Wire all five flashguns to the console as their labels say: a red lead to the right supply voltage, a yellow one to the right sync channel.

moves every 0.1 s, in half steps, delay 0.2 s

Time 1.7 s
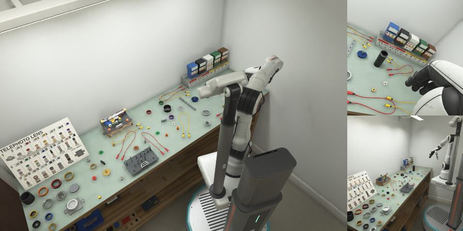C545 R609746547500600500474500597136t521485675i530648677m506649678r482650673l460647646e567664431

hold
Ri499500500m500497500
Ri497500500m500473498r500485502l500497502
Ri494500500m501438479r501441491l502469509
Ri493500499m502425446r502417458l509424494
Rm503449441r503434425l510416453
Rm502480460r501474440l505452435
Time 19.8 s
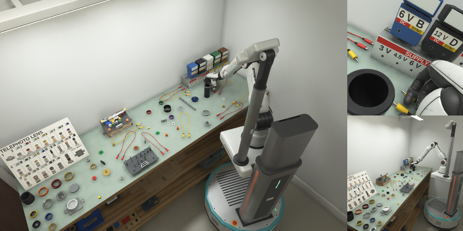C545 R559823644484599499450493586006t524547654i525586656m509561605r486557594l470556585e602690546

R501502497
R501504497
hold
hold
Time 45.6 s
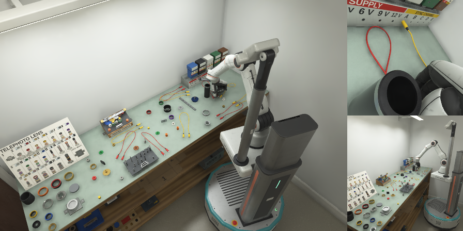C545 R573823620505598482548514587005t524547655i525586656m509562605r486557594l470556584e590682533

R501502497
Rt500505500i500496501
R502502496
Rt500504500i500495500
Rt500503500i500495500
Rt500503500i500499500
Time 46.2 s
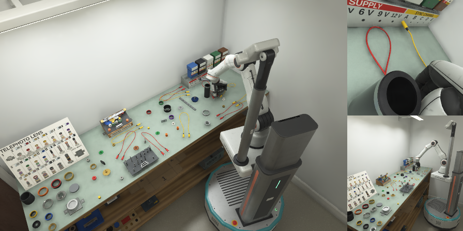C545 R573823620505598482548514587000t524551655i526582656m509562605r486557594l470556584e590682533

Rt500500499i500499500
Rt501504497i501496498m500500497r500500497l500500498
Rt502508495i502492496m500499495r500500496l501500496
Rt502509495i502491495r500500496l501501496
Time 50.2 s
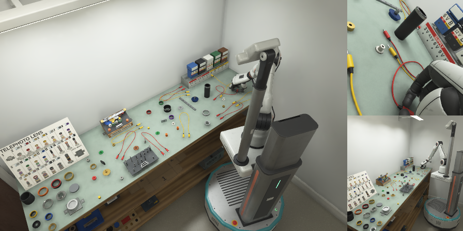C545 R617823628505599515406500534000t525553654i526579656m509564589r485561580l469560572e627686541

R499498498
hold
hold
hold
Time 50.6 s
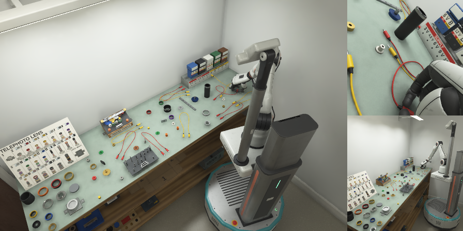C545 R617823629505599515406500534000t525553654i526579656m509564589r485561580l469560572e627686541

Rt501508496i501492496
Rt500503499i500497499
Rt500499500i500501500
Rt500499500
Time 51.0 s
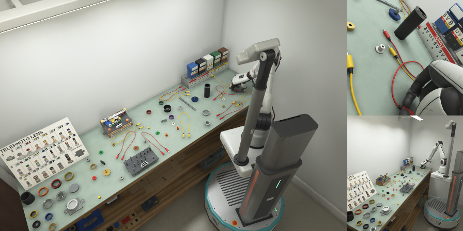C545 R617823629506599515406500534000t525553654i526579656m509564589r485561580l469560572e627686541

Rt500498500i500502500
Rt500497500i500503500r501500500l499500500
Rt500496500i500504500
hold
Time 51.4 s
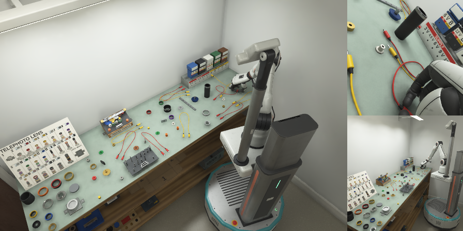C545 R617823628506599515406500534001t525550654i526582656m509564589r486561580l468560572e627686541

Ri500502500m500500501r500500501l500500501
Rm500499505r499499502l501500502
Ri499501500m500498509r500495505l502496505
R501492497i499501500m500498510r500497508l501498504
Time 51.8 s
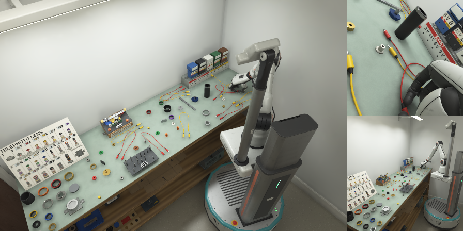C545 R617823628506599515406500534005t525547654i526585656m509563591r486561581l468559573e627686541

R501484497m500500509r500499506l501498507
R505474508t500499500m500501506r500500504
R508470523m500500503r500500503l501499506
R508476523m499500502r500500503l501500503
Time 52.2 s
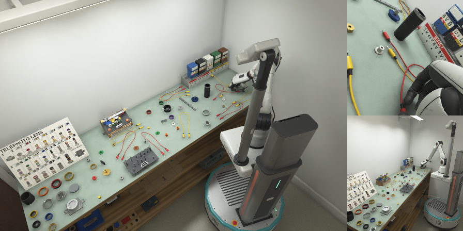C545 R618819630506599515406500534005t525547654i525586656m509562604r486557589l469556582e627685540

Rr500500503l501500502
Rr500500503
hold
hold
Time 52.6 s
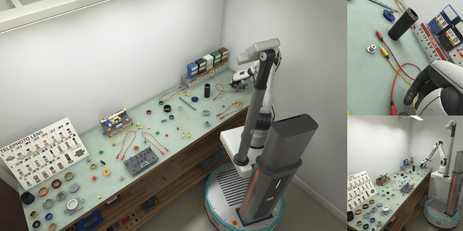C545 R618817632506599515406500534006t525547654i525586656m509562605r486557593l470556584e627686540

hold
hold
R499500498
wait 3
R494480494
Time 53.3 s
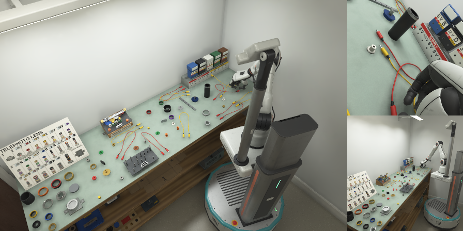C545 R618817632506599515406500534006t525546654i525586656m509562605r486557594l470556584e627686540

R486462490
R464462481498512504500
R441476472493526512500
R425490463488540515500
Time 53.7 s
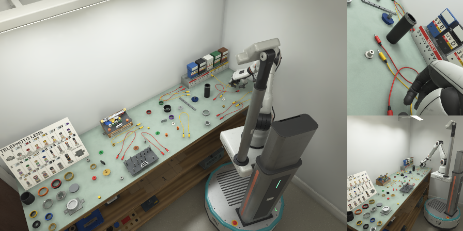C545 R612811629504599513408498540006t525546654i525586656m509562605r486557594l470556584e625682536

R419494460486552519500
R418498458483558521500
R420500459480558520500
R418504458482556519500
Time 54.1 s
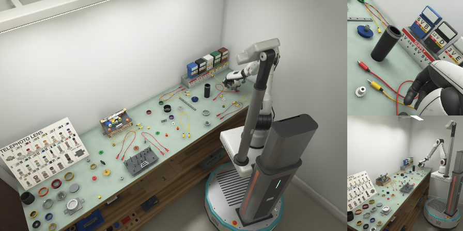C545 R596811622495600503428494569006t525546654i525586656m509562605r486557594l470556584e618676528

R418506458482550517500
R426512460483540514500
R440516470488526508500
R461524480493512504500
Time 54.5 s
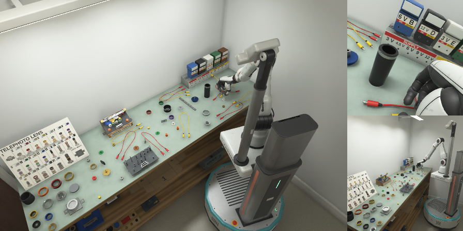C545 R576813612480598493462499593006t525546654i525586656m509562605r486557594l470556584e611673522

R481528489
R495520496
hold
hold
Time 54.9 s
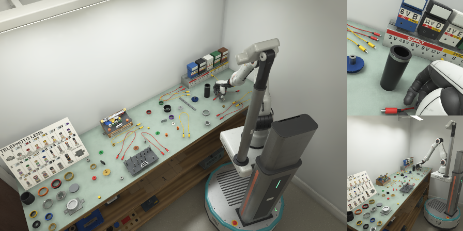C545 R572818610479597491465501594006t525546654i525586656m509562605r486557594l470556584e608674524

hold
hold
R488510493
R476520489
R479526490
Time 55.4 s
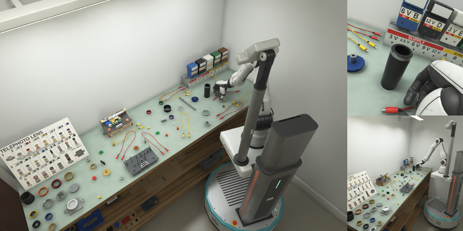C545 R572818610479597492465501594006t525546654i525586656m509562605r486557594l470556584e608674525

R489522495
R498516497
R501506497m499500501
R502504499i500500501
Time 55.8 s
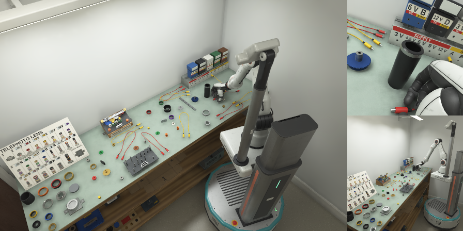C545 R568824609479597491465501594006t525547654i525586656m509562605r486557594l470556584e606676528

Rt499500501
Ri500501501
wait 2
R501502497
Rt499502501i500498501
